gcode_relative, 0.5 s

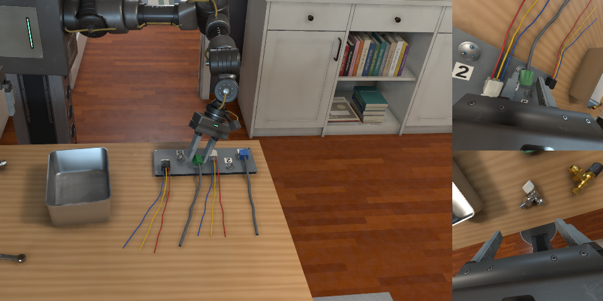R 455 39 182, 0 0 -100, 0 -100 0, 110. L 459 595 48, 37 -35 -86, 28 -84 47, 37. Camera 1601 541 913, -80 9 -59, 6 100 8

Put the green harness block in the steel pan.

T2 G91 G1 X-0.1 Y0.1 Z-0.1 A0.0 B0.1 C0.0 S0.0
